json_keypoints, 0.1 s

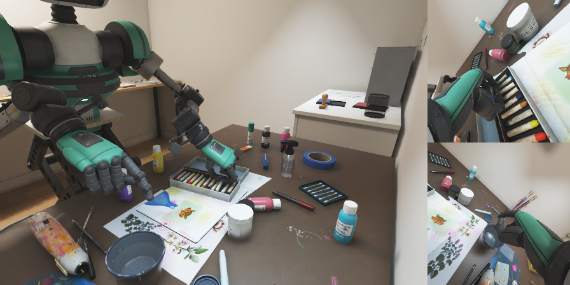R 507 -192 148, 17 3 -98, 97 14 18, 0, tips 33 78 94, 29 109 121, 5 40 64, -10 38 59, -22 37 55. L 535 132 24, -3 22 -97, -99 -16 0, 0, tips 18 -36 106, 19 -55 108, 6 -45 62, -10 -42 56, -22 -42 51. Base. Camera 863 -397 406, -53 76 -37, 82 57 0
{"right": {"points": [486.2, -195.8, 266.2, 497.2, -193.6, 146.3, 516.6, -190.8, 149.8], "thumb": [33.0, 78.4, 94.3], "index": [29.2, 109.3, 121.4], "middle": [5.4, 39.9, 64.1], "ring": [-10.1, 37.7, 58.7], "little": [-22.3, 37.2, 54.8]}, "left": {"points": [538.8, 105.3, 140.6, 524.8, 130.3, 23.7, 544.6, 133.4, 23.7], "thumb": [17.9, -36.0, 105.8], "index": [18.9, -54.5, 107.6], "middle": [6.5, -45.3, 62.3], "ring": [-10.4, -41.9, 56.0], "little": [-22.1, -42.0, 50.7]}, "base": [0.0, 0.0, 0.000]}

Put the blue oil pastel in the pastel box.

{"right": {"thumb": [32.9, 77.9, 95.2], "index": [29.2, 109.4, 121.4], "middle": [5.4, 40.0, 64.0], "ring": [-10.4, 37.2, 58.8], "little": [-22.2, 37.2, 54.7]}, "left": {"points": [538.8, 105.3, 140.7, 524.8, 130.4, 23.8, 544.6, 133.5, 23.8], "thumb": [17.9, -35.0, 105.8], "index": [18.9, -55.5, 107.6], "middle": [6.5, -44.5, 62.8], "ring": [-10.6, -42.1, 55.9], "little": [-21.7, -42.0, 50.6]}}
